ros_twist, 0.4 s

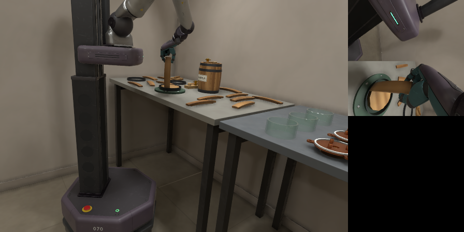R 286 231 994, 9 46 -88, -97 24 3, 17, tips 15 24 124, 15 68 125, 6 45 62, -10 43 56, -22 41 51. Base. Camera 331 -1135 1073, 1 96 -29, 100 1 6

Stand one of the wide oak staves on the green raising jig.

twist: {linear: {x: 0.001, y: 0.001, z: -0.027}, angular: {x: 0.02, y: 0.01, z: 0.00}}
gripper: {position: 0.002}
thumb: {thumb_x: 0.000, thumb_y: 0.000, thumb_z: 0.000}
index: {index_x: 0.000, index_y: 0.000, index_z: 0.000}
middle: {middle_x: 0.000, middle_y: 0.000, middle_z: 0.000}
ring: {ring_x: 0.000, ring_y: 0.000, ring_z: 0.000}
little: {little_x: 0.000, little_y: 0.000, little_z: 0.000}
cmd_vel: {linear: {x: 0.000, y: 0.000}, angular: {z: 0.000}}
